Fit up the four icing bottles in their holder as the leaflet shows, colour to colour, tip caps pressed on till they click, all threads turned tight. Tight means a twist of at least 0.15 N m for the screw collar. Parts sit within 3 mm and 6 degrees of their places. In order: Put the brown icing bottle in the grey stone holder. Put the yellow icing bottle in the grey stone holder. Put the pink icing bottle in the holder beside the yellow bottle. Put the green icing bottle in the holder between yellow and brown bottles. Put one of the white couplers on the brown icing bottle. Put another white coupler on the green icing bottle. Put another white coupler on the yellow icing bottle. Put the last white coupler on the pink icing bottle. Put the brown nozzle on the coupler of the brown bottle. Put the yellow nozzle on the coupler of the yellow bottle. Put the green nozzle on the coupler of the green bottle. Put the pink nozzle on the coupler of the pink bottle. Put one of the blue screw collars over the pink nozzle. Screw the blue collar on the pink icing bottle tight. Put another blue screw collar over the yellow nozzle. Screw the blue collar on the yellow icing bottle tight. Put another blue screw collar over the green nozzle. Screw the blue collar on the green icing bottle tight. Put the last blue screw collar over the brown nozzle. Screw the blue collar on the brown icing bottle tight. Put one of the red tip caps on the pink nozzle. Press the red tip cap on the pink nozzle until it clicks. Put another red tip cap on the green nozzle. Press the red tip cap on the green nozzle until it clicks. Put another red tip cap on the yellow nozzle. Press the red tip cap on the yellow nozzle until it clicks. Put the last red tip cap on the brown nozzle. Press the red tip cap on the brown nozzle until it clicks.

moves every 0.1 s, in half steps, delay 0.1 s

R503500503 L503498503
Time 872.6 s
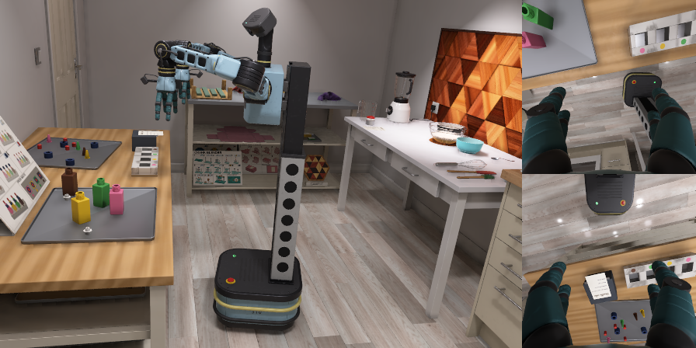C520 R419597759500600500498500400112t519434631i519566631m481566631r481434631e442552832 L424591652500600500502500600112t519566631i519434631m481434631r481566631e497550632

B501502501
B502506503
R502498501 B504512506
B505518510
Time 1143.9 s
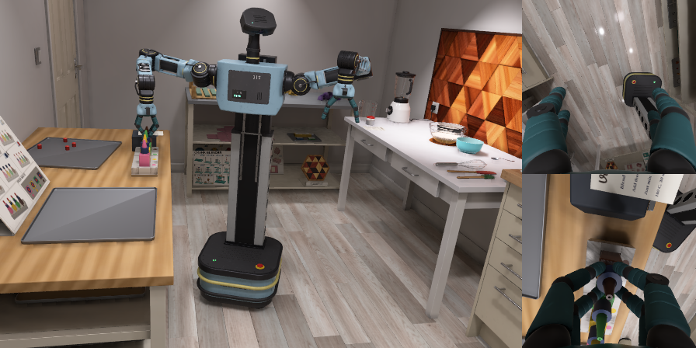C520 R386633734500600500596500527008t519488630i519513630m481514630r481488630e371562807 L588591690500600500401500514112t519566631i519434631m481434631r481566631e617550759

R501498503500652500500r500512495e499504502
R499500502498652499500
R499500502498652499500
R499500502500652500500
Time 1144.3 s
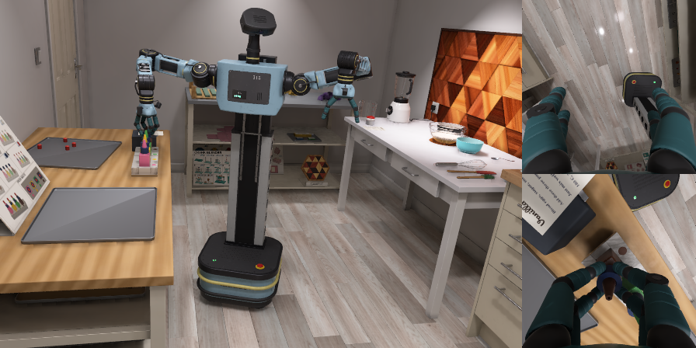C520 R386633734500600500583500444008t519489630i519512630m481514630r481488630e371562807 L588591690500600500401500514112t519566631i519434631m481434631r481566631e617550759

R502500501500652500500
R502500501500652500500
R501500503498652499500
R499500502498652499500
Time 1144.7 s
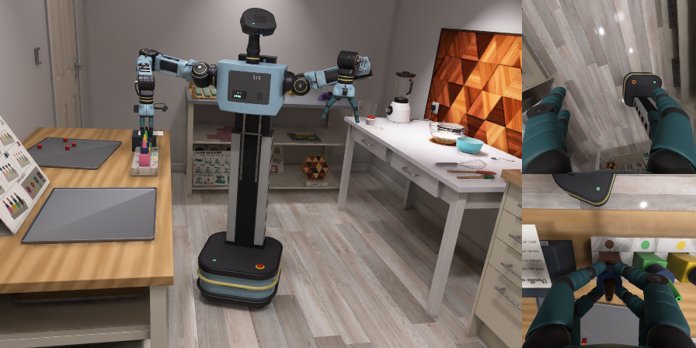C520 R386633733500600500511500401008t519489630i519512630m481514630r481488630e371562807 L588591690500600500401500514112t519566631i519434631m481434631r481566631e617550759

R499500502500652500500e499502504
R499500502500652500500
R499500502500652500500
R501500503500652500500
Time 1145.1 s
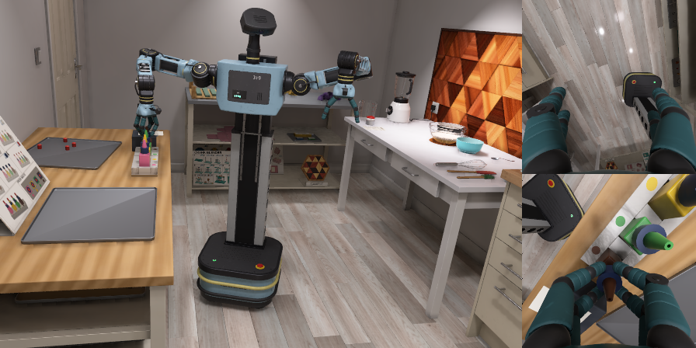C520 R386633733500600500432500427008t519489630i519512630m481514630r481488630e371562807 L588591690500600500401500514112t519566631i519434631m481434631r481566631e617550759

R501500503500652500500
R501500503500652500500
R499500502500652500500
R499500502499652502500
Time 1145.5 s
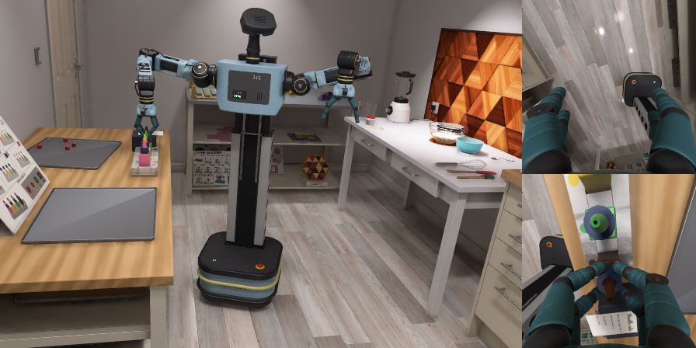C520 R386633733500600500400500505008t519489630i519512630m481514630r481488630e371562807 L588591690500600500401500514112t519566631i519434631m481434631r481566631e617550759

R499500502499654502500e498506499
R501500504499646502500
R501500503500604500500
R501500503500558500500
